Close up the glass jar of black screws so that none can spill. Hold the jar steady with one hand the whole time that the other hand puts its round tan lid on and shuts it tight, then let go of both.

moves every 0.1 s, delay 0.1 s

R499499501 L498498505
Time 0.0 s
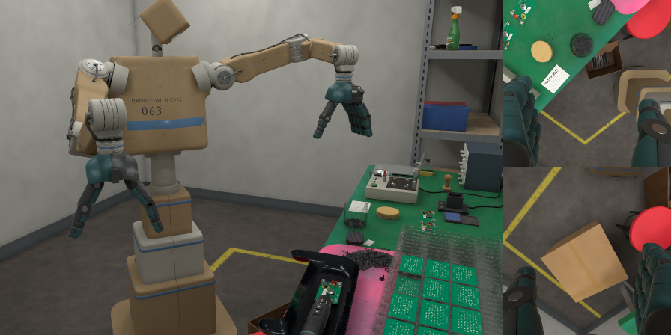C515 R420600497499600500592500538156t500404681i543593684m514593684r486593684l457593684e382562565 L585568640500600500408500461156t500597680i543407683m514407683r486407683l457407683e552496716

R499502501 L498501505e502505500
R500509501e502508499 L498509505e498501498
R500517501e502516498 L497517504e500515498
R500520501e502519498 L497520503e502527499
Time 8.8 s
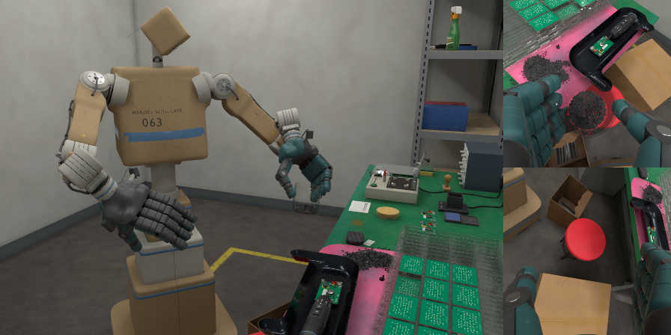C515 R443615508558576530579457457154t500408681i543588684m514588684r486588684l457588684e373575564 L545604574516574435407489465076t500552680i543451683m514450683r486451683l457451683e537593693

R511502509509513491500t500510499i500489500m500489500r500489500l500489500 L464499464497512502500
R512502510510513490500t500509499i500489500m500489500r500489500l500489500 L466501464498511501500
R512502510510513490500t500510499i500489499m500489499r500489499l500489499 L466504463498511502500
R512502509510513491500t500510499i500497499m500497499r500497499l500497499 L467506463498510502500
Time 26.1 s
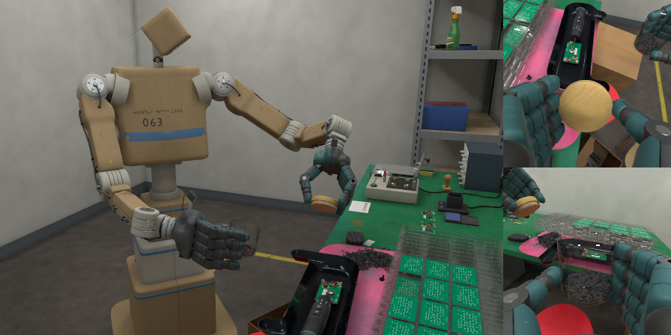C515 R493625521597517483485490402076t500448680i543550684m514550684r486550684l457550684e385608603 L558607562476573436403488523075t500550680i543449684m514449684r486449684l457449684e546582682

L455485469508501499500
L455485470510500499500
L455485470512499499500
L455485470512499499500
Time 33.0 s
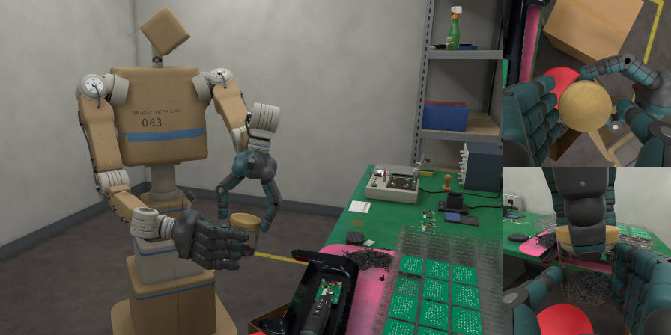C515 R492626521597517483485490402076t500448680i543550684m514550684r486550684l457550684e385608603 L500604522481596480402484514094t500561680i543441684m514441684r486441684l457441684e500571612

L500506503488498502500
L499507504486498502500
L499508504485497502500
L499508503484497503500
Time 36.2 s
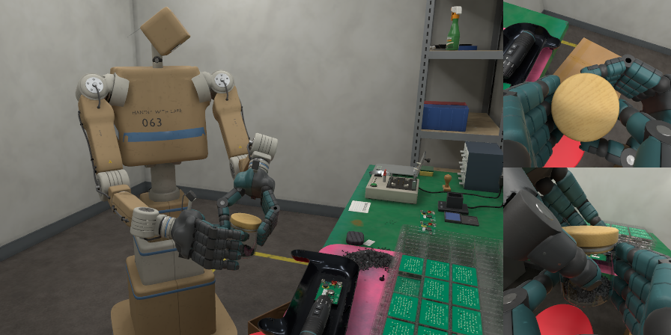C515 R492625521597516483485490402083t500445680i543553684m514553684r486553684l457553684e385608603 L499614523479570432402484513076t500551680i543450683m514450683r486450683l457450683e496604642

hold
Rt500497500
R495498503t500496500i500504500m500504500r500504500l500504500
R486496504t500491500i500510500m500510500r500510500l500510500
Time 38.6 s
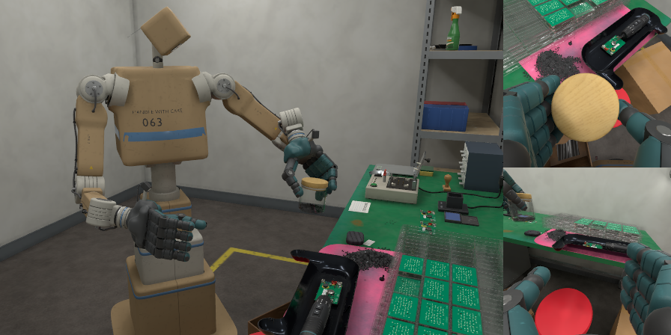C515 R461620526597517484485490402117t500427680i543570684m514570684r486570684l457570684e361616612 L554606583523575438412490454076t500551680i543450683m514450683r486450683l457450683e541587702

L536511535502485498500
L536513535503485498500
L536514534503485498500
L536515534503485498500
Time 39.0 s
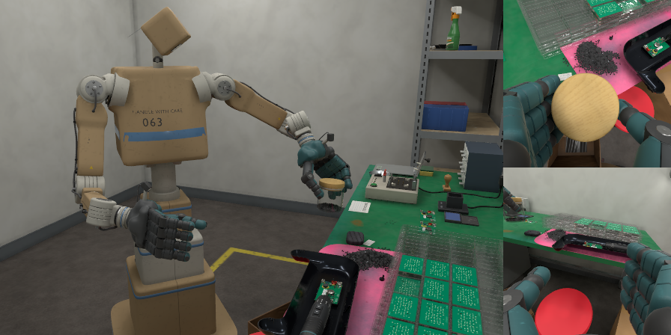C515 R461620526597517483485490402117t500427680i543570684m514570684r486570684l457570684e361616612 L571611599538576448424493435076t500551680i543450683m514450683r486450683l457450683e545575715

L536515534503484498500
L535514534502484498500
L532517531502486498500
L527523527502488498500
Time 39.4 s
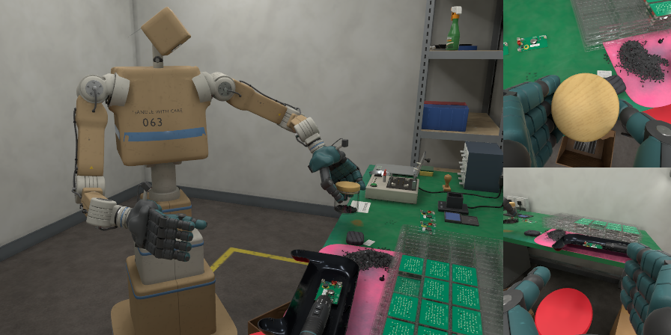C515 R461620526597517483485490402117t500427680i543570684m514570684r486570684l457570684e361616612 L588619613550577461441497419076t500551680i543450683m514450683r486450683l457450683e545570722

L517527518502492498500
L506526508
L499520502
L497512500
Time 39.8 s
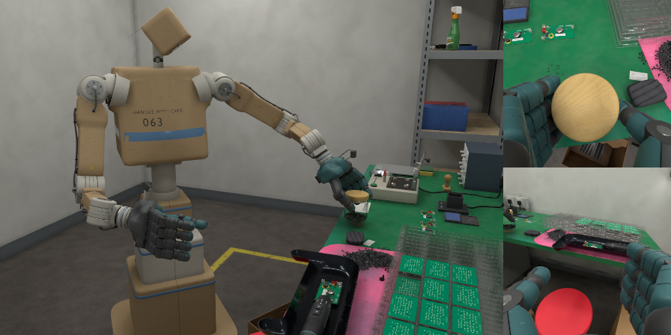C515 R461620526597517483485490402117t500427680i543570684m514570684r486570684l457570684e361616612 L597631621556577469451500413076t500551680i543450683m514450683r486450683l457450683e541578723

L498505500
hold
L498498501
hold
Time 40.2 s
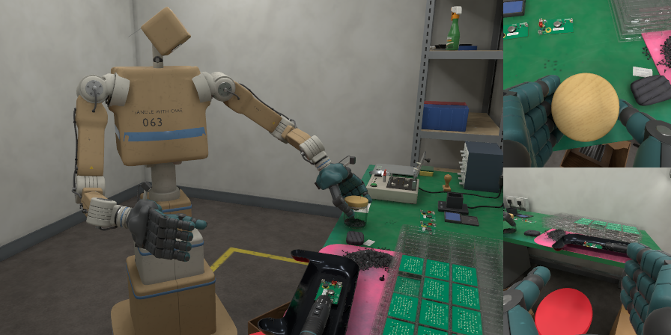C515 R461620526597517483485490402117t500427680i543570684m514570684r486570684l457570684e361616612 L597636621556577469451500413076t500551680i543450683m514450683r486450683l457450683e538582722

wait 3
R498499500
hold
R498498500
R499498500
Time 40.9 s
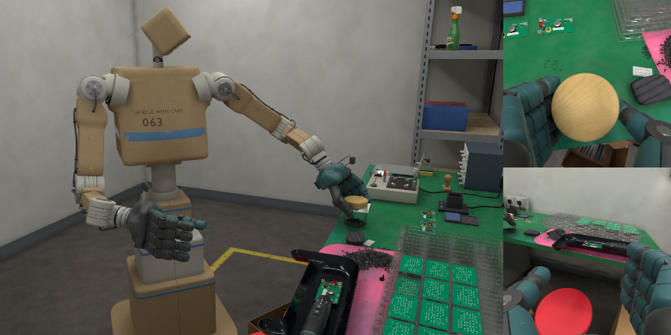C515 R461620526597517483485490402117t500427680i543570684m514570684r486570684l457570684e360616611 L597636621556577469451501413076t500551680i543450683m514450683r486450683l457450683e538583722

hold
L499499500t500476496i500511499m500512499r500512499l500511499
Lt500492500i500504500m500504500r500504500l500504500
Lt500501500i500499500m500499500r500499500l500499500
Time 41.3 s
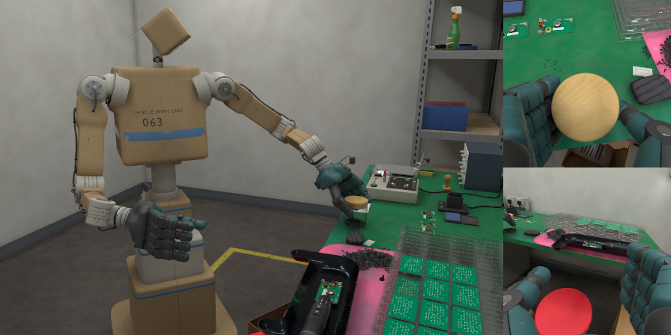C515 R460620526597517483485490402117t500427680i543570684m514570684r486570684l457570684e360616611 L597636621556577469451501413076t500551680i543450683m514450683r486450683l457450683e538583722

Lt500501500i500499500m500499500r500499500l500499500
Lt500502500i500498500m500498500r500498500l500498500
L500499501t500502500i500498500m500498500r500498500l500498500
Lt500506500i500495500m500494500r500495500l500495500
Lt500510500i500493500m500491500r500491500l500493500
Li500495500m500494500r500494500l500495500
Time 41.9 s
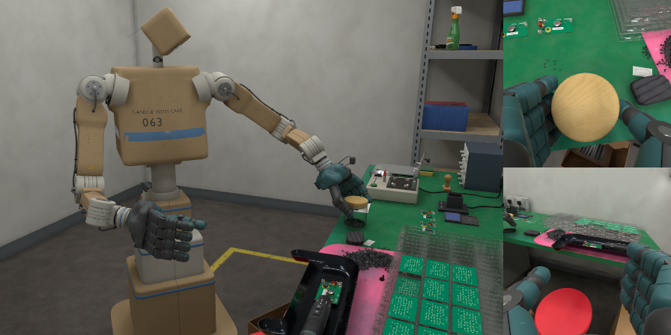C515 R460620526597517483485490402117t500427680i543570684m514570684r486570684l457570684e360616611 L597636621556577469451500413085t500556680i543445683m514445683r486445683l457445683e538583722

L499498501t500505500m500497500r500497500
hold
hold
L499497501t500502501i500498500m500498500r500498500l500498500
L496491503t500508501i500492500m500492500r500492500l500492500
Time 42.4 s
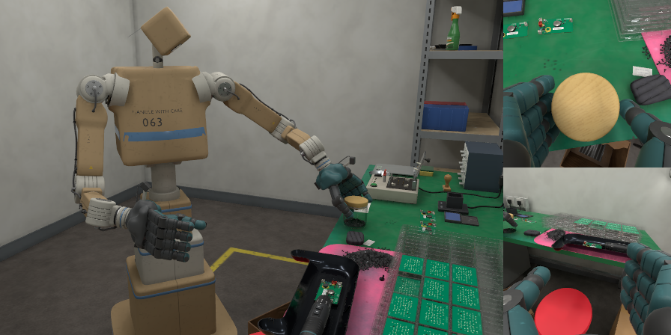C515 R460620526597517483485490402117t500427680i543570684m514570684r486570684l457570684e360616611 L597636621556577469451500413095t500562680i543441684m514441684r486441684l457441684e538583722

L491482505t500513500i500487500m500487500r500487500l500487500
L485471508t500513500i500487500m500487500r500487500l500487500
L481463511500499501500
L480459511
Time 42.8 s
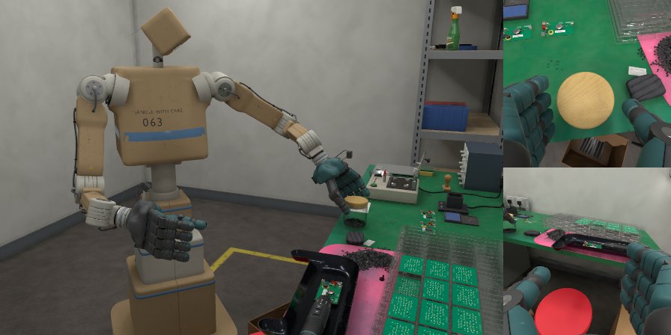C515 R461620526597517483485490402117t500427680i543570684m514570684r486570684l457570684e360616611 L593629623556577469451500413115t500571681i543430684m514430684r486430684l457430684e541575725

L481461511
L484470509
L489479507
L494488504
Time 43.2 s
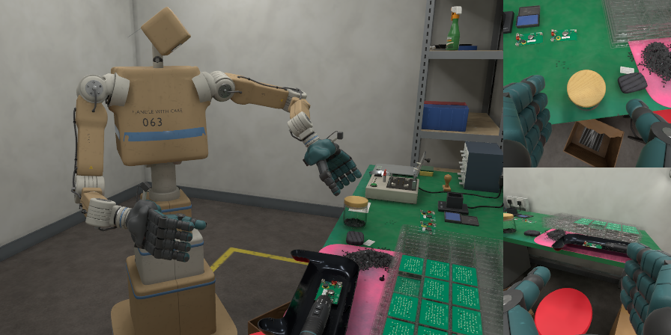C515 R460620526597517483485490402117t500427680i543570684m514570684r486570684l457570684e360616611 L585613627556577469452500412124t500576680i543426684m514426684r486426684l457426684e550549729

hold
hold
L500498502
hold
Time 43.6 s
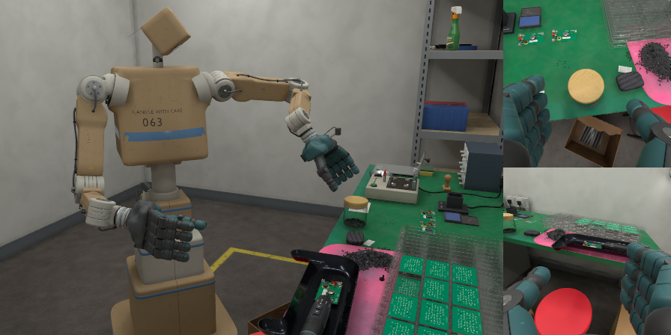C515 R460620526597517483485490402117t500427680i543570684m514570684r486570684l457570684e360616611 L584611628556577470452500412124t500576680i543426684m514426684r486426684l457426684e551541729

hold
hold
hold
hold
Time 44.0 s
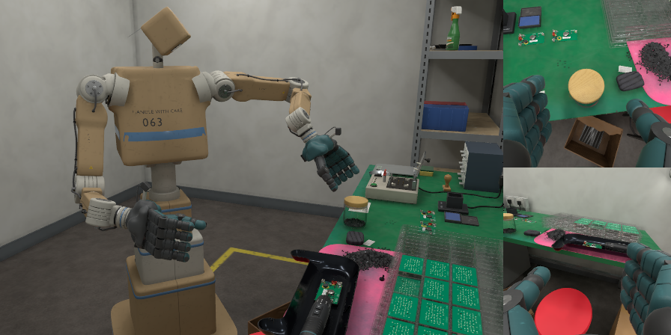C515 R460620526597517483485490402117t500427680i543570684m514570684r486570684l457570684e360616611 L584611628556577470452500412124t500576680i543426684m514426684r486426684l457426684e551540729

hold
hold
hold
hold
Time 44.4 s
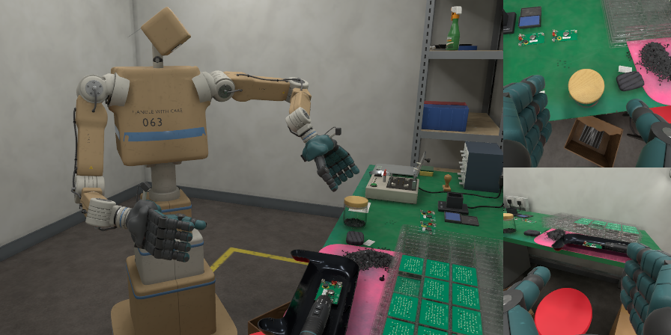C515 R461620526597517483485490402117t500427680i543570684m514570684r486570684l457570684e360616611 L584611628556577470452500412124t500576680i543426684m514426684r486426684l457426684e551540729

hold
hold
hold
hold
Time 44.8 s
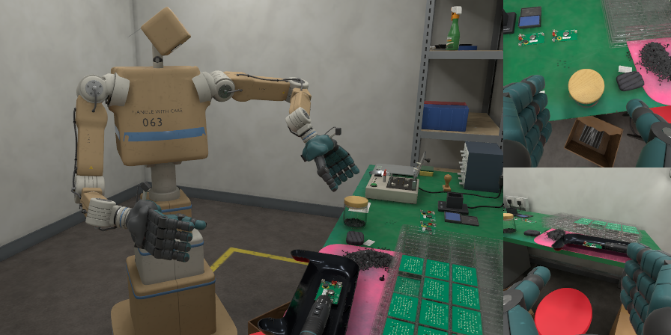C515 R461620526597517483485490402117t500427680i543570684m514570684r486570684l457570684e360616611 L584611628556577470452500412124t500576680i543426684m514426684r486426684l457426684e551540729

done
